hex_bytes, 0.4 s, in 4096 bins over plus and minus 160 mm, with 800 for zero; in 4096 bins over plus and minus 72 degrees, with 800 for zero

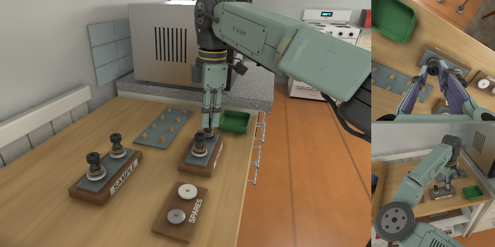R 61 279 546, 0 100 0, 15 0 -99, 23. Camera 369, 0 48 88, 100 -1 0

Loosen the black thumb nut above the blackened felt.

7FA7FD7FE7FD8022C9D69
